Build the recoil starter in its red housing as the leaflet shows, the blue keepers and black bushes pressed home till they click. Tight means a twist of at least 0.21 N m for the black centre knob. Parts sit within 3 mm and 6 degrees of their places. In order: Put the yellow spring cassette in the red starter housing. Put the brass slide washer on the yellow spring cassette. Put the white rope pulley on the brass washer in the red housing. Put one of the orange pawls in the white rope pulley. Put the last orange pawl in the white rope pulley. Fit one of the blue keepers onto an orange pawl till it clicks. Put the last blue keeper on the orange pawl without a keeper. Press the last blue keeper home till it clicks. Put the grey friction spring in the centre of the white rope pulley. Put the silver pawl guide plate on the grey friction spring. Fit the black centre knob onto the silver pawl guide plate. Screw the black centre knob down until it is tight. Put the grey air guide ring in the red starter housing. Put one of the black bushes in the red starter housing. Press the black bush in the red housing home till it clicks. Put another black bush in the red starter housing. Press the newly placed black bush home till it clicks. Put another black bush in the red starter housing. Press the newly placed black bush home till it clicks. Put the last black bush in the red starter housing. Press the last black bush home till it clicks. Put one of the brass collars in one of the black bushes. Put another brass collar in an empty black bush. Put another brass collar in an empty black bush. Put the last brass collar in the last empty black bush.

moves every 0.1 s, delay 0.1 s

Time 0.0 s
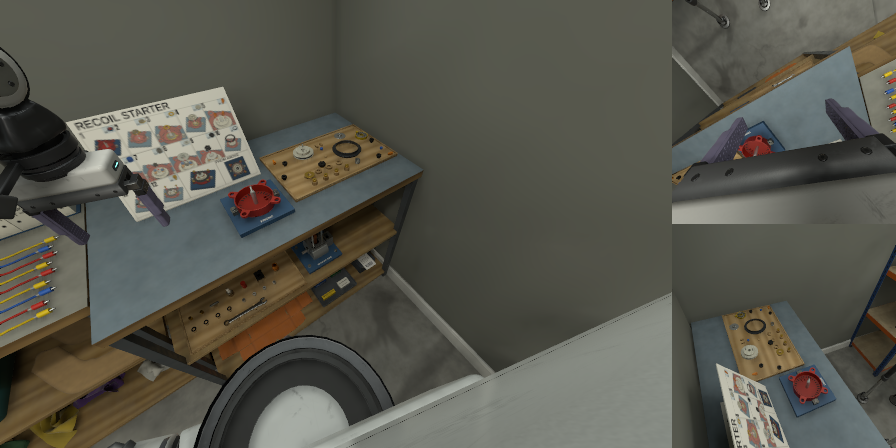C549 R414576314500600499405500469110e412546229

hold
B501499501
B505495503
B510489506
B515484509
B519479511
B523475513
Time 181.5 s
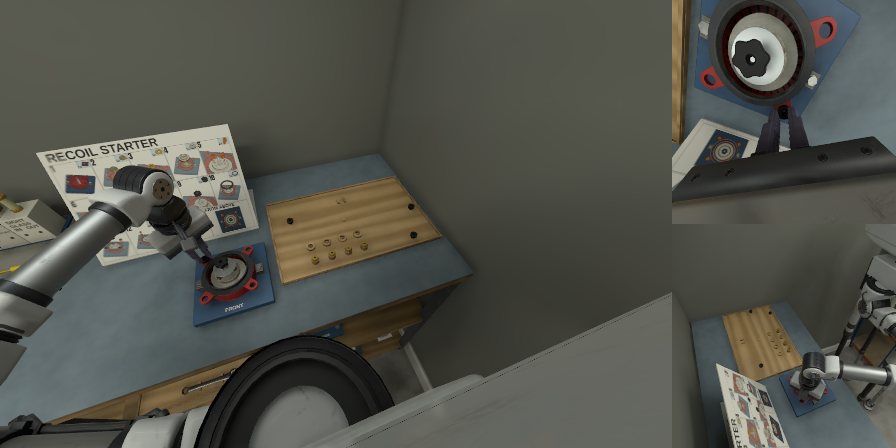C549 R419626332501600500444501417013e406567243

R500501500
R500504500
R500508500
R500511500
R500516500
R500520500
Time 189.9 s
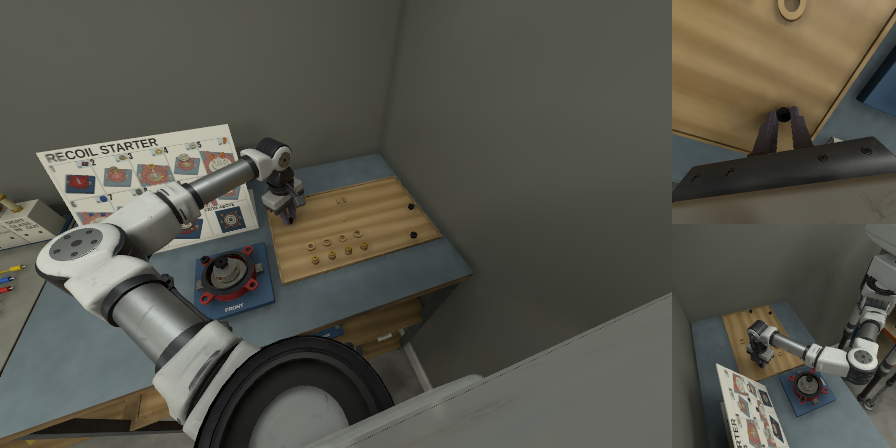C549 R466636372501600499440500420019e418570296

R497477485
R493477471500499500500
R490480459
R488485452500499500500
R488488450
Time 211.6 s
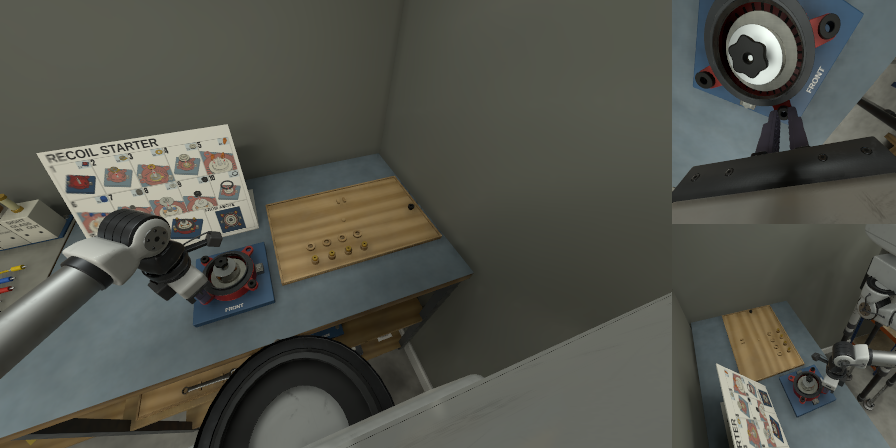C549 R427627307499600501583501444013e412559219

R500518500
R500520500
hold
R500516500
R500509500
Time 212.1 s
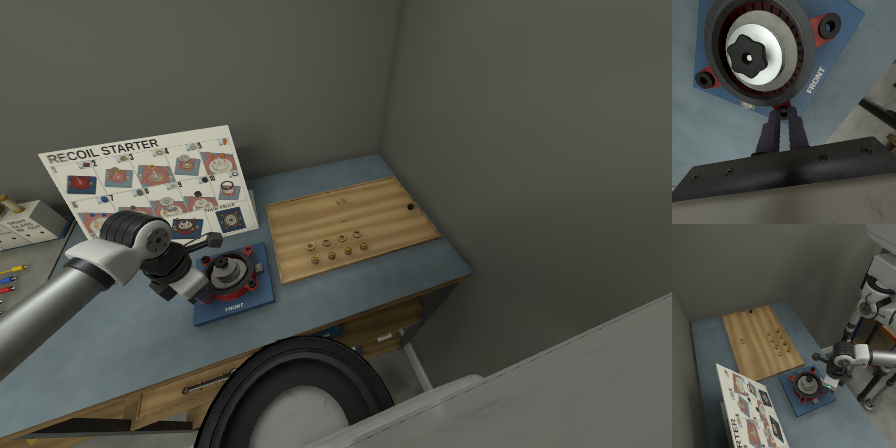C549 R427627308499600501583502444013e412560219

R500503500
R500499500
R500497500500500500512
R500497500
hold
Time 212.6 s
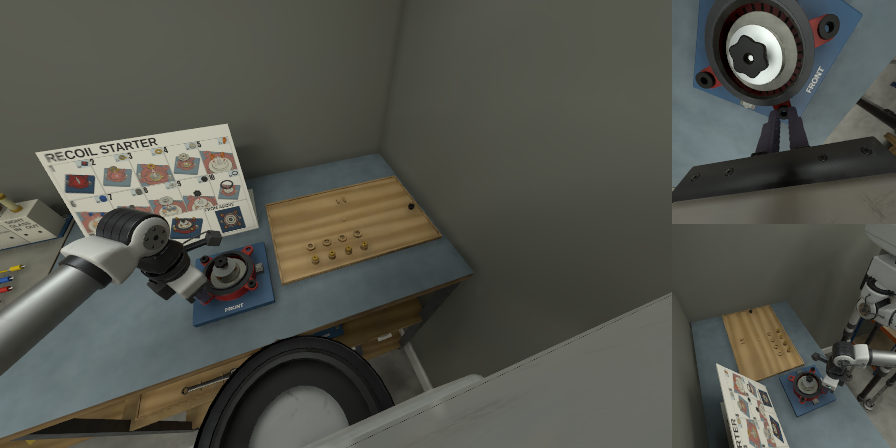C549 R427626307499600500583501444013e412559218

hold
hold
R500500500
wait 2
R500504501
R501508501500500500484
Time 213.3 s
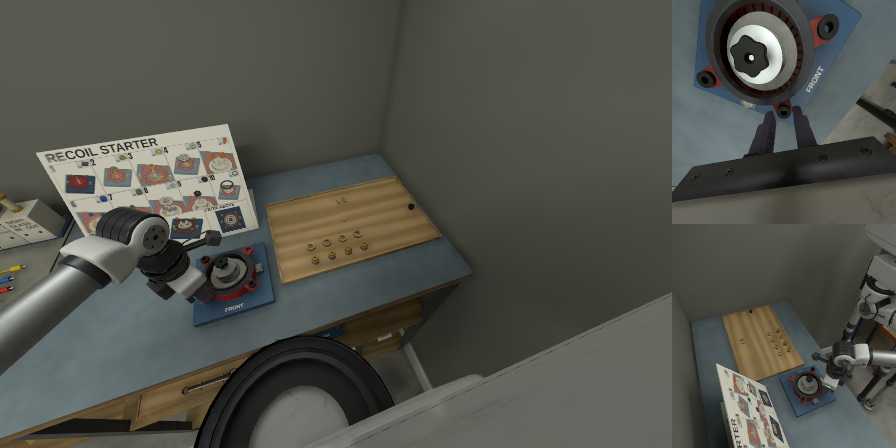C549 R427626307499600500583501444025e412558218

hold
R500502500
hold
hold
hold
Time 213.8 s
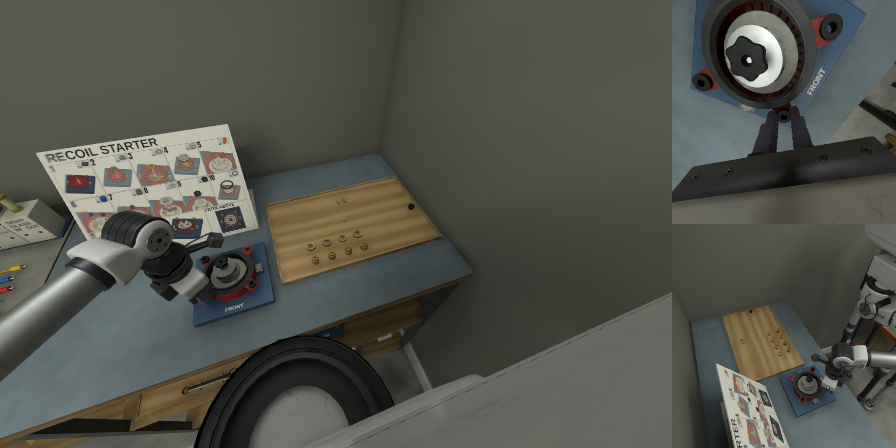C549 R427628307499600500583501444018e412559219

hold
R500499500
R500497500
hold
hold
R500498500
R500500500500500500510
R500500500500500500508
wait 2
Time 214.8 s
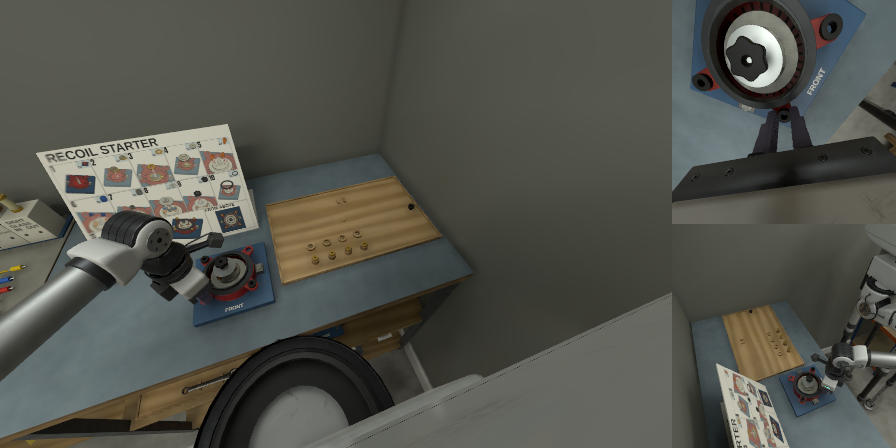C549 R427628307499600500583501444022e412559219

hold
hold
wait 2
R500493500
R501485500500500500508
R504475502500496500500
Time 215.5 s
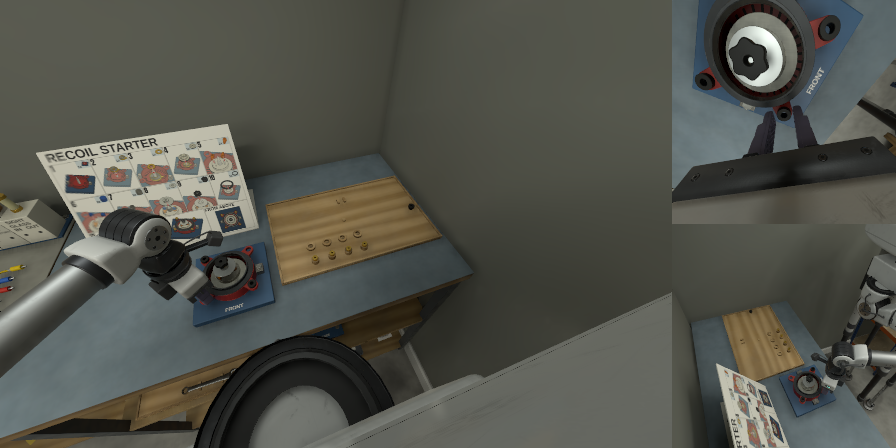C549 R428626307499600500583501444026e412559219

R509469505499492500500
R521471513499488500500
R534479521499484500500
R542490525499481500500
R545499527499478500500
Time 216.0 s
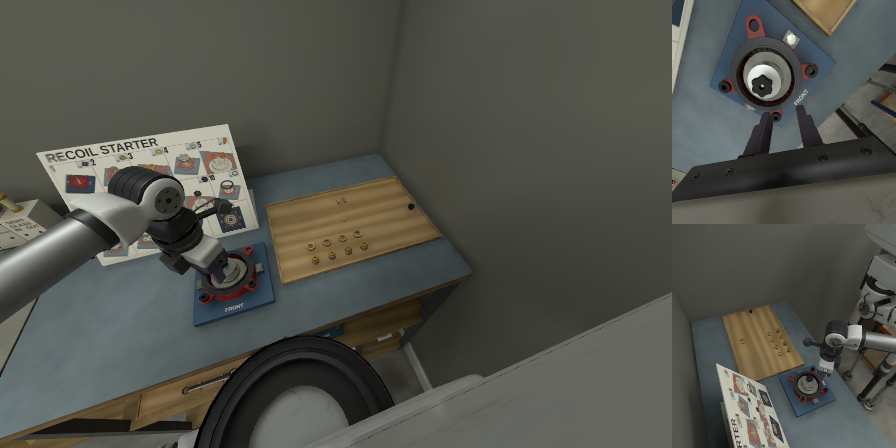C549 R439612314499600499593501463034e412549227

R546504528499476500500e493497553
R546505528500475499500e494507555
R546506527500473499500e500500554
R546506527499471499500e504501556
R546505528499471499500e506507557
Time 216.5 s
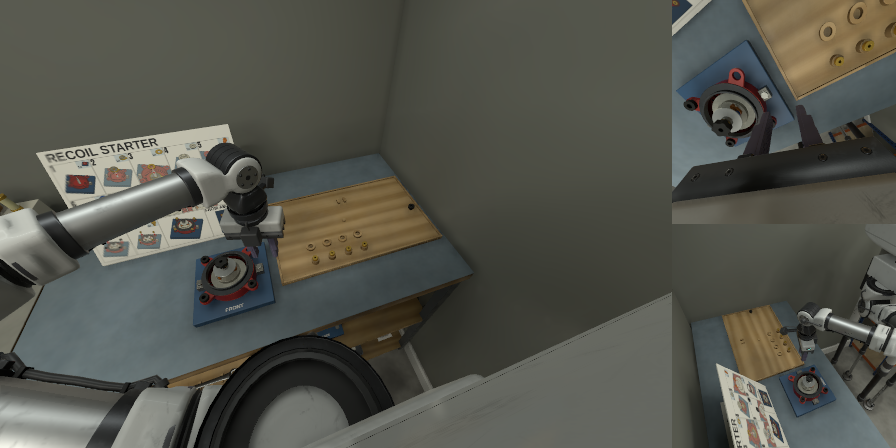C549 R464615329500600496600501510034e410545256

R546506528499470499500e512502556
R546506527500470499500e518494552
R546505527500470499500e518504550
R546505527500470499500e519511549
R546506528500470499500e524507547
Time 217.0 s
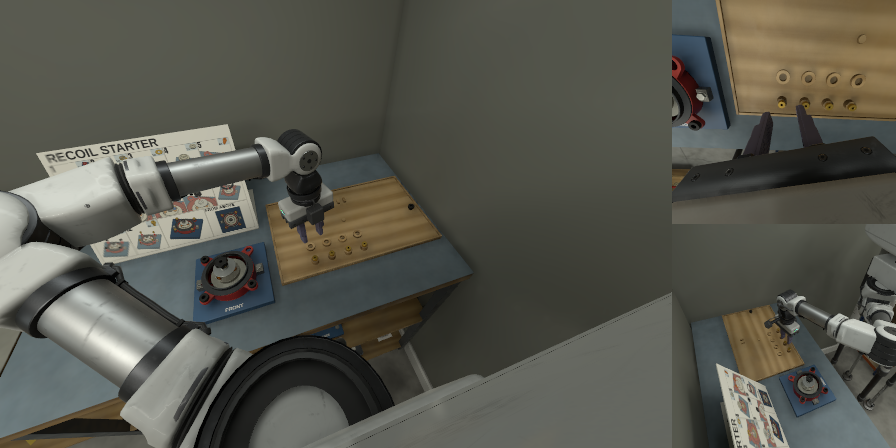C549 R489618344503600495579501561034e418546286

R546506528500471498500
R547505528500472498500
R546505528500473499500
R546506528500474499500
R546506528500476498500
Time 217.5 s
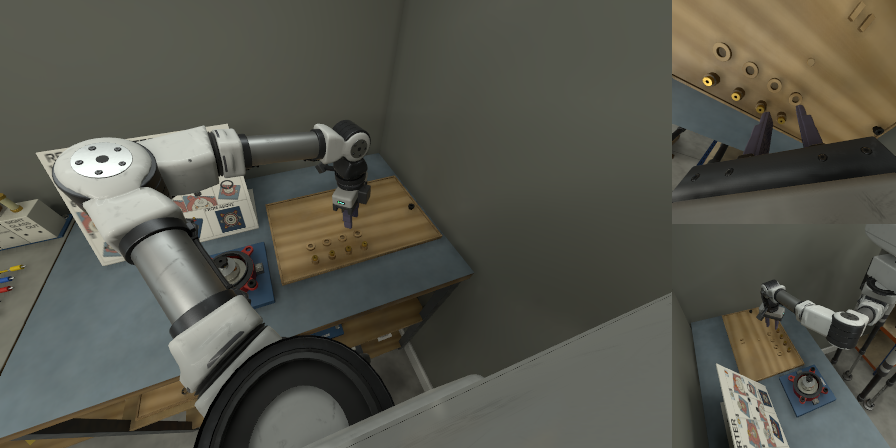C549 R514621359506600497537501593034e434547310

R546505528501478498500
R545505528501481499500
R545505528500484499500
R546506528500489498500e540513525
R545507528501494498500
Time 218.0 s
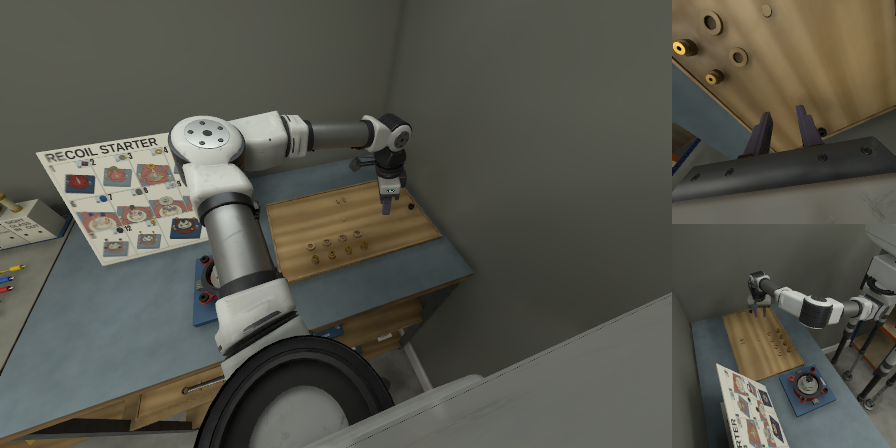C549 R540624374509600499501501600034e456548327

R541508525
R536510523e540508514
R528512519
R520512513
R511511508
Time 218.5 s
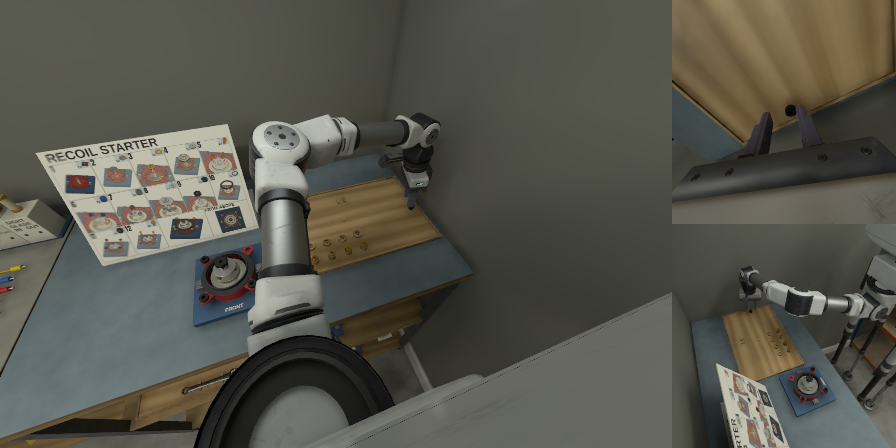C549 R559630386510600500498500600034e478555336

R505508504
R501505501
hold
hold
hold
hold
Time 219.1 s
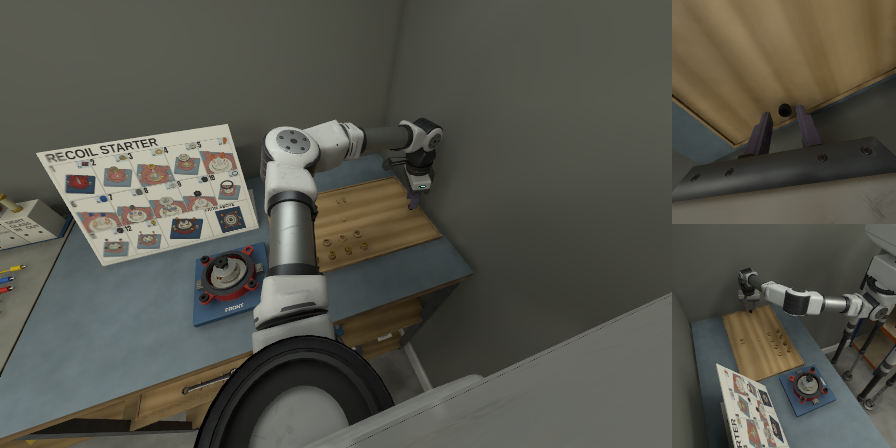C549 R562633387510599500498500600034e482558337

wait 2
R501505501
R502510501
R502511500
R501509500
R500505500
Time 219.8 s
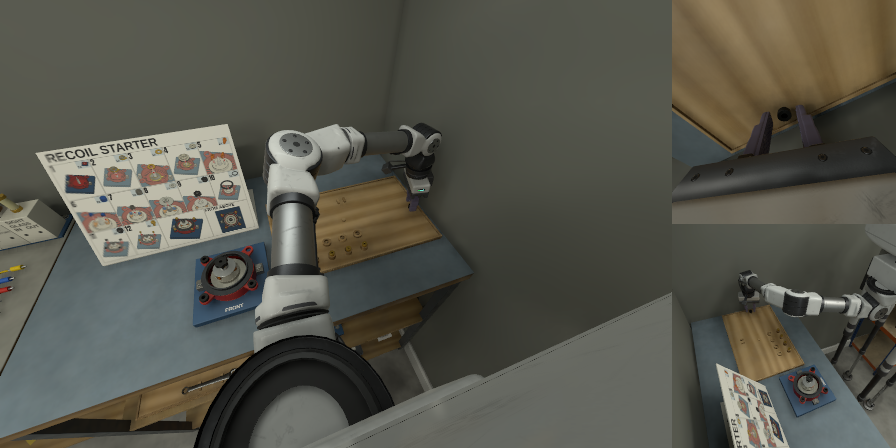C549 R562637387510599500498500600034e483559338

hold
hold
R500500500500500500475
hold
hold
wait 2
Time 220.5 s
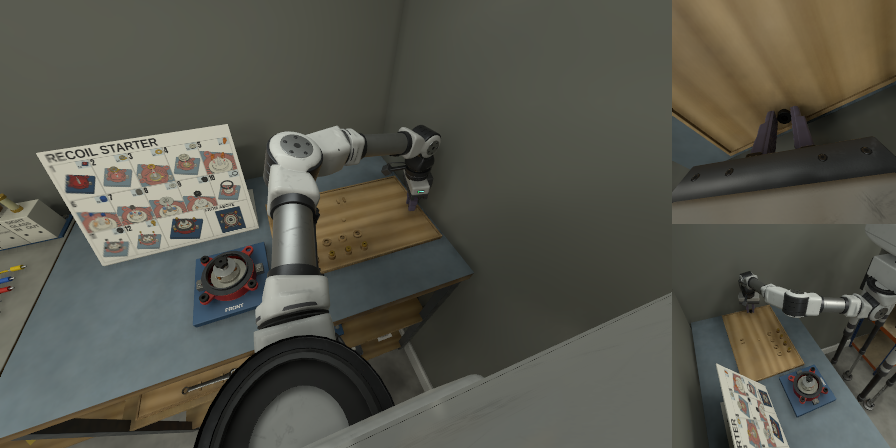C549 R562637387510600500498500600019e483560338

hold
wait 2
R500493500
R499486499
R492480497
R482478493
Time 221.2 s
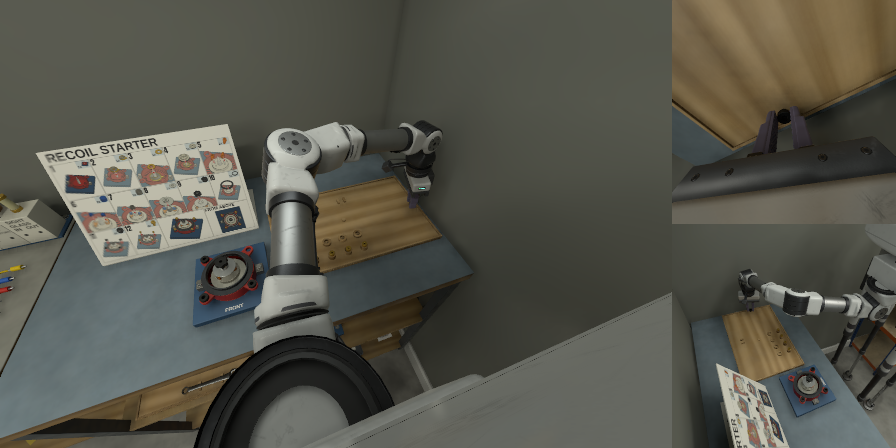C549 R562633387510599500498500600019e482559338

R467480487
R456485483
R450490481499505500500
R449493479499511500500
R448495479499516501500
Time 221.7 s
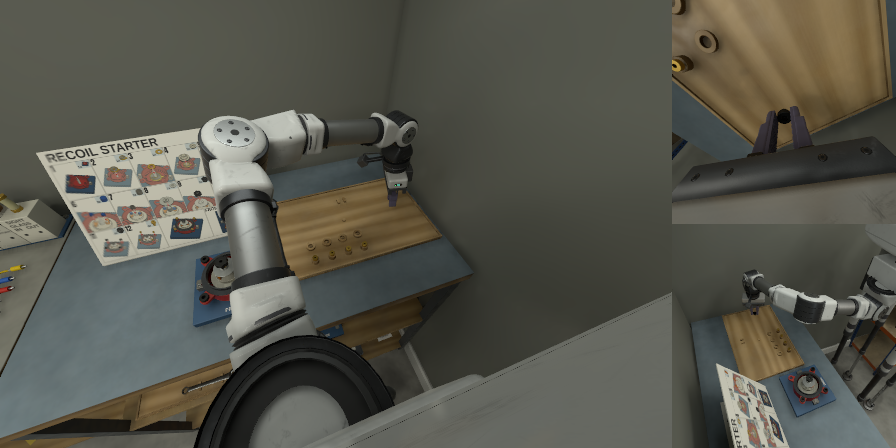C549 R541625379510599500503499600019e464550330

R448495479500520501500
R449495479500525500500
R448496479499527501500
R448496480499529501500
R448495480500531501500
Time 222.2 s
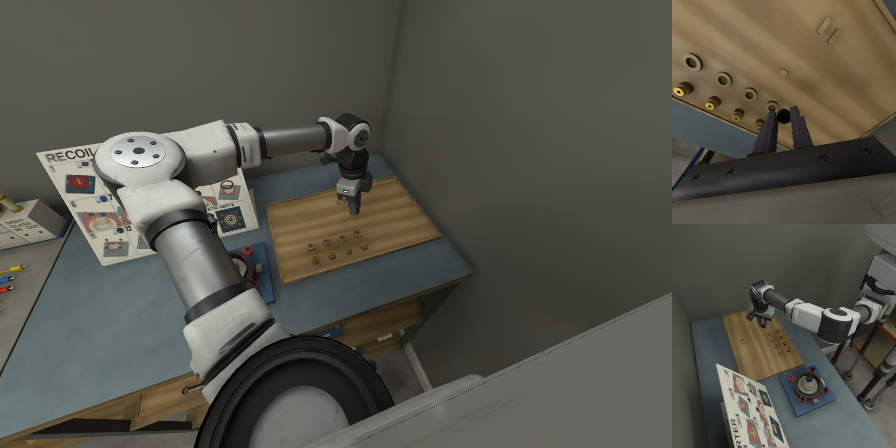C549 R513622368509600496545500589019e440548316

R448495479500532500500e467507467
R448495479499532501500e469508466
R448495479499532501500
R448495480500532501500
R448495480500532501500
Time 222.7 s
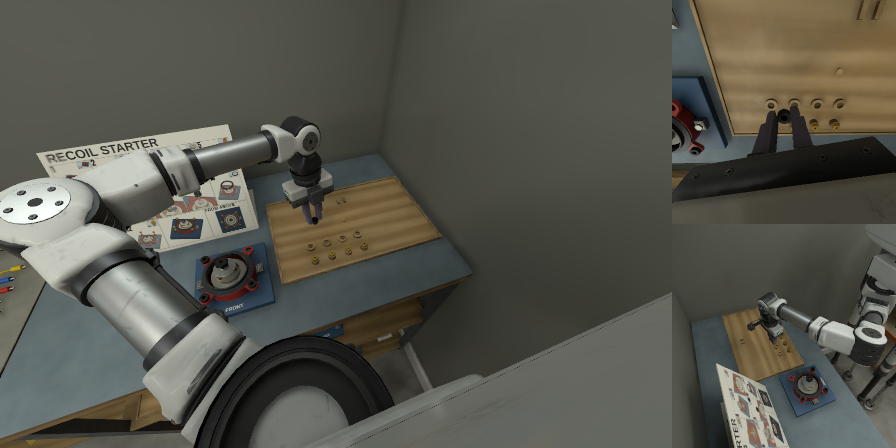C549 R484619357505600492588500548019e422551297

R448495479499531501500
R448496480499528501500
R449497480500525500500
R452500481500522500500
R457505484500518501500
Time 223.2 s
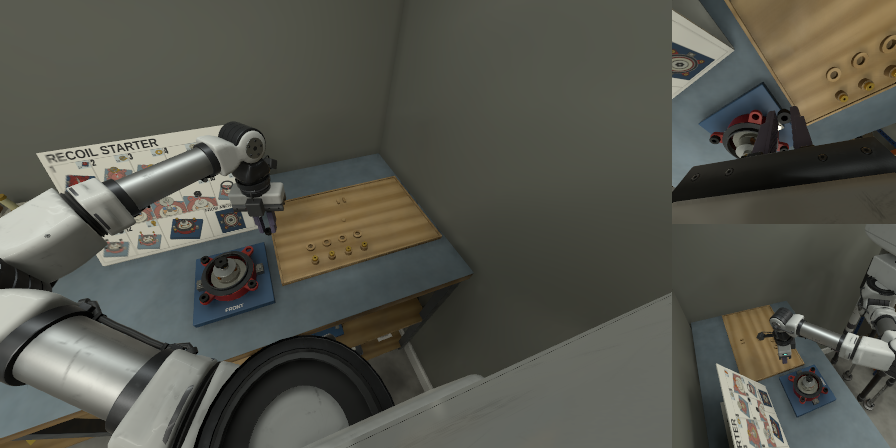C549 R456617346500600491600499497019e411554275

R470512489499512501500
R483518493499508501500
R492516497
R498511500
R500506500
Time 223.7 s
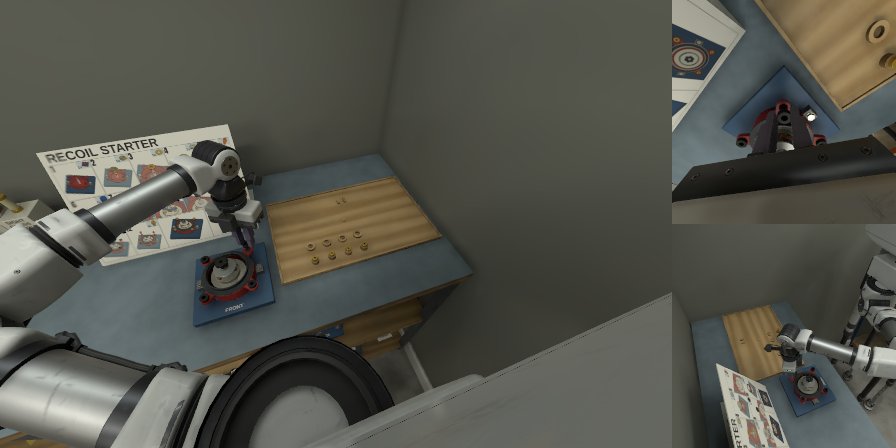C549 R444624341498599490598500480019e408558265

R500502500
hold
hold
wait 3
R500502500
R500504500
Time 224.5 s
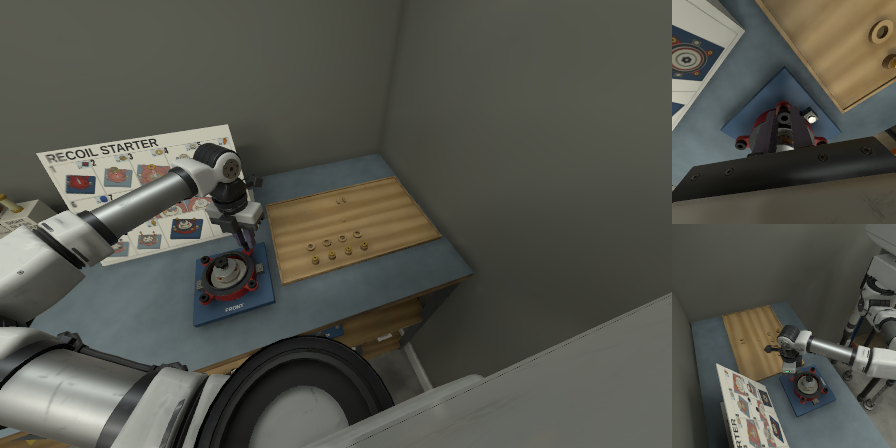C549 R444625341498599490598500480019e408558266

R500505500
R500505499
R500506499
R499506500e499507500
hold
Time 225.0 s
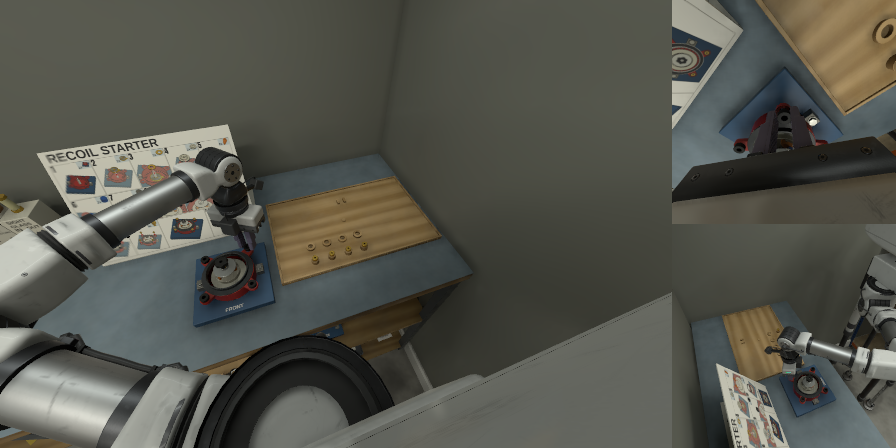C549 R444627341498599490598500480019e408560266

hold
R500506500
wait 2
R499504500
R499502499
R499501499
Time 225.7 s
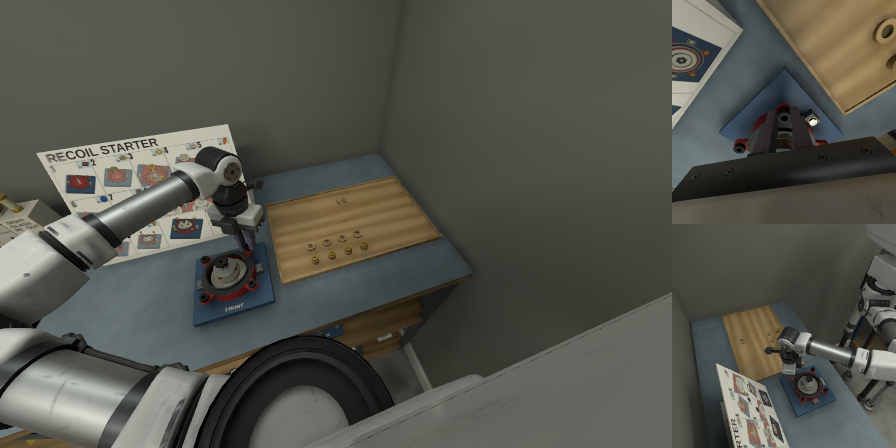C549 R444626341498599490598500480019e408560266

R498502499
R499504500
R501504501
hold
R500501500
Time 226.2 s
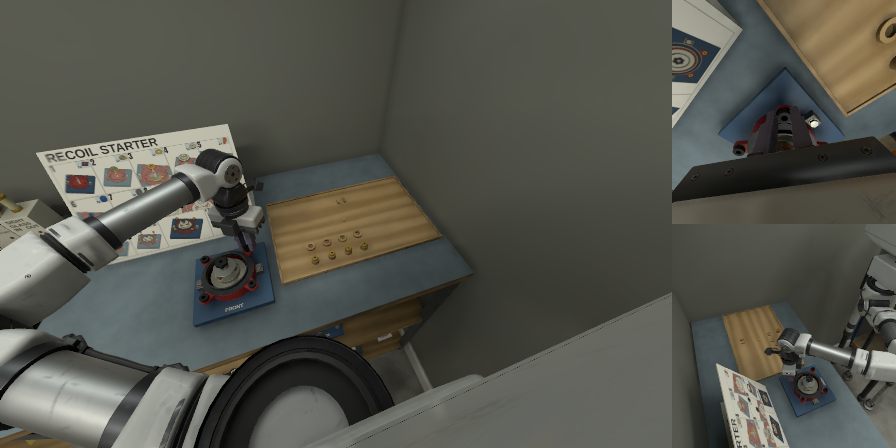C549 R444628341498599490598500480019e408561266

hold
hold
R500501500500500500510
R500500500500500500506
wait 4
R500498500502500499500
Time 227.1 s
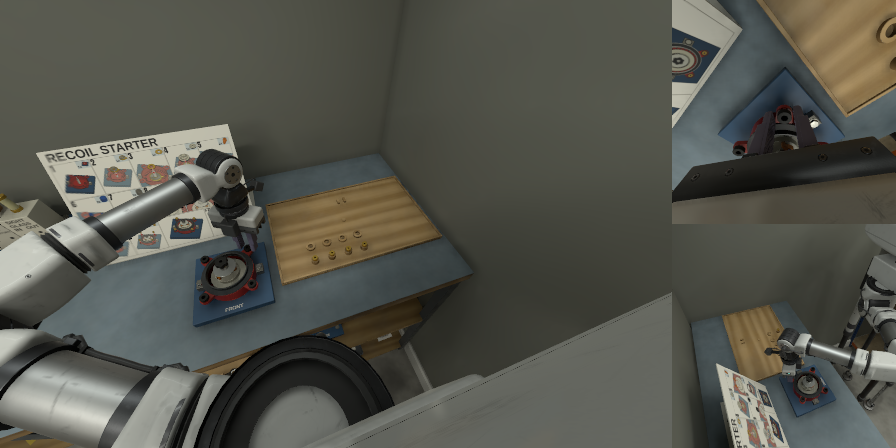C549 R444628341498599490598500480025e408561266

R500494499505500499500
R500493498506500499500
R500496498506500499500
R500500499505500499500
R500500500503500499500
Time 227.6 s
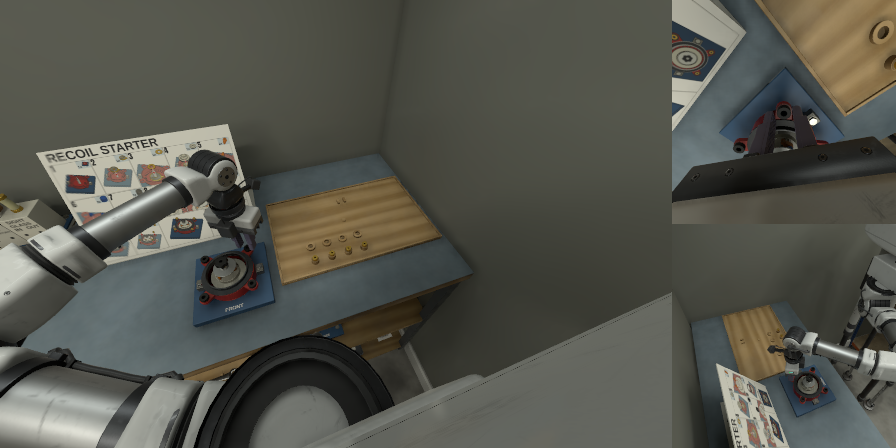C549 R444626341499600498598500480025e407561260

hold
hold
R500500500500500500488
hold
hold
hold
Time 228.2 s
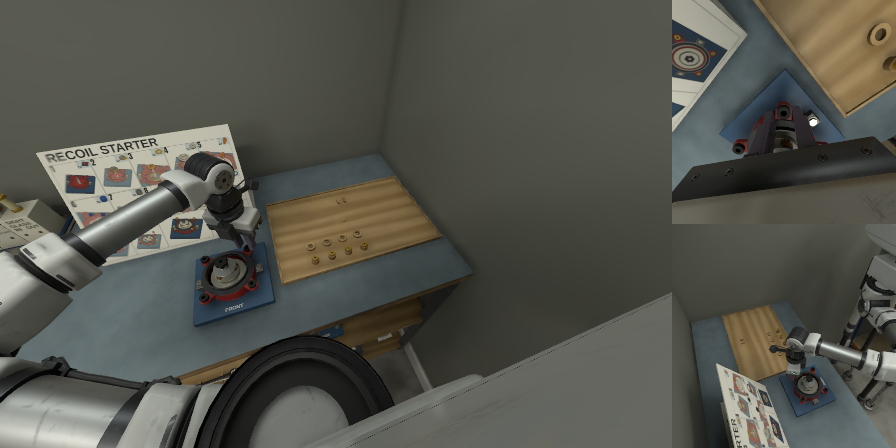C549 R444626341500600501598500480021e406562258

hold
hold
R500502500
R500505500
R500509500
R500511500
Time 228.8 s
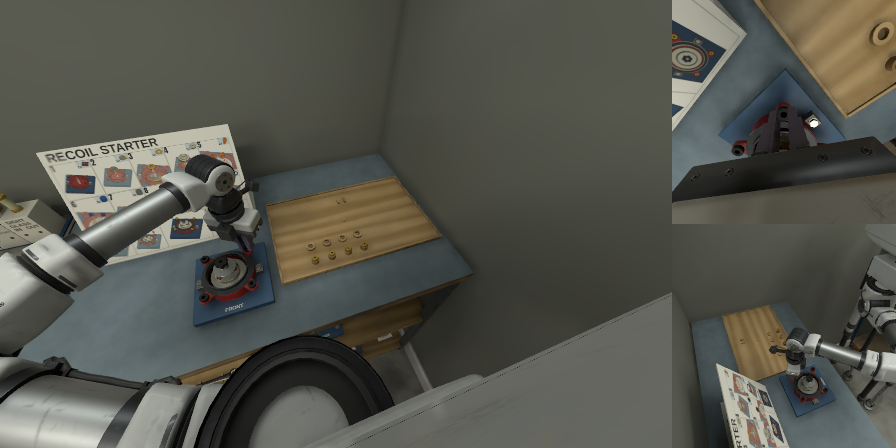C549 R444627341500600501598500480013e406562258

R500515500
R500519500
R500520500
hold
R500516500
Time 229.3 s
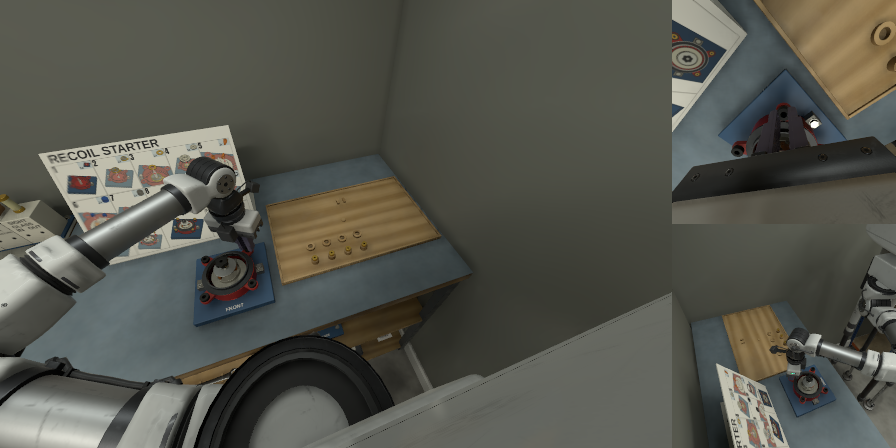C549 R444627342500600502598501480013e406563259

R500509500
R500503500
R500499501
R500497502500500500512
hold
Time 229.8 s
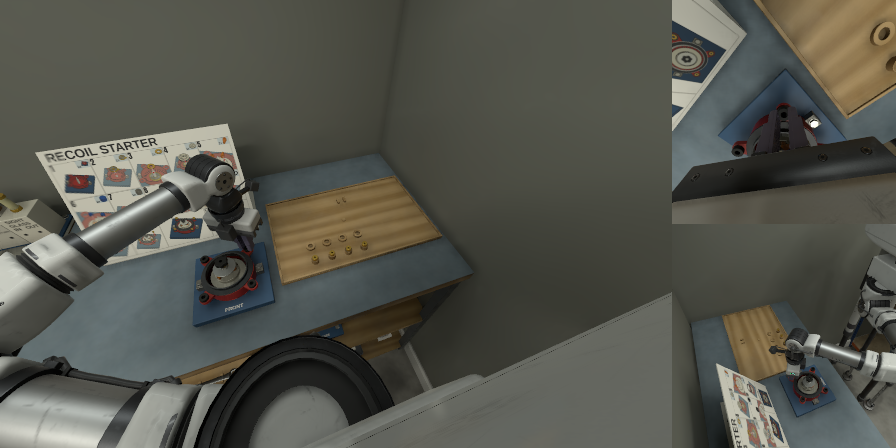C549 R444626341500600500598500480013e407562258

hold
hold
hold
hold
hold
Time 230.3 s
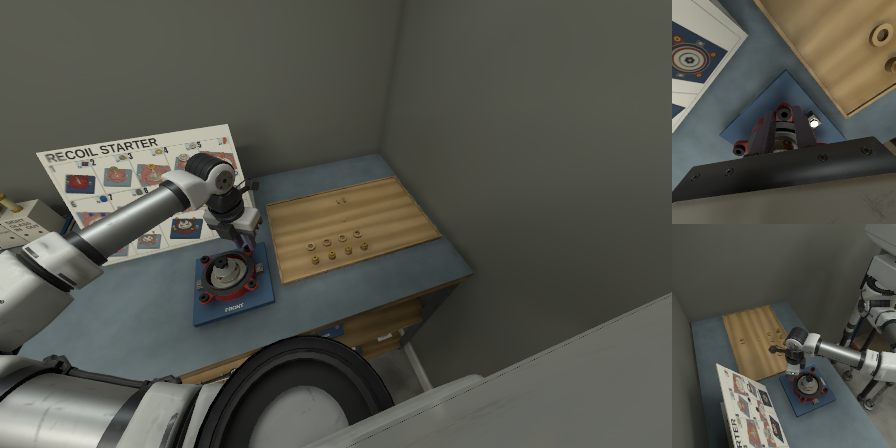C549 R444626341500600500598500480025e407562259

hold
R500504500
R500507500500500500484
R501506500
hold
hold
